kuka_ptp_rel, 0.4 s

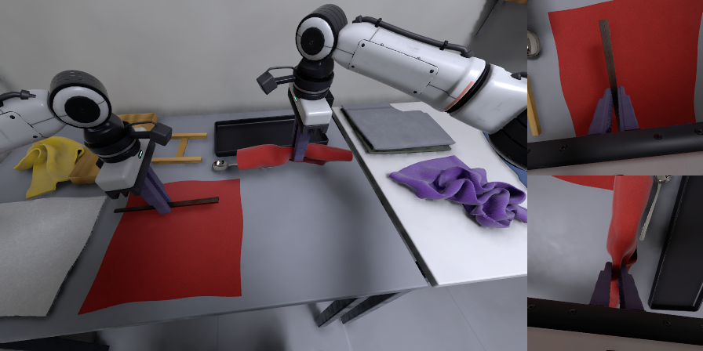R joints 89 20 -80 79 83 -96 -40, 541 -82 114, 9 1 -100, 99 14 9, 13. L joints 79 55 -77 113 88 -91 -26, 425 223 63, 2 -9 -100, -99 -13 0, 11. Torso joints 281. Base. Head 0 48. Camera 149 0 468, 67 0 -74, 0 -100 0

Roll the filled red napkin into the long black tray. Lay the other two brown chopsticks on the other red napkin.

R: PTP_REL {A1 -0.68, A2 5.26, A3 0.75, A4 4.70, A5 -0.14, A6 -0.40, A7 2.24}
R: GRIP(9.6)
L: PTP_REL {A1 0.46, A2 -5.31, A3 -0.19, A4 -3.49, A5 -0.38, A6 -0.78, A7 -1.38}
L: GRIP(8.3)
SET_base({forward 0.0, left 0.0, turn_left 3.61})
